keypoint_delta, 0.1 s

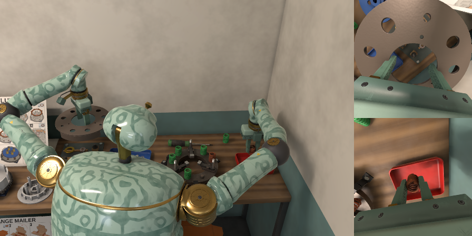R 344 917 1155, 1 100 1, 100 -1 8, 27. L -382 799 1184, 0 100 0, -57 0 82, 77. Base. Camera 991, 1 55 84, 100 -2 0

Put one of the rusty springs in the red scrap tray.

R500500499527499503473499499 L500495499482500527519501473 B500500500
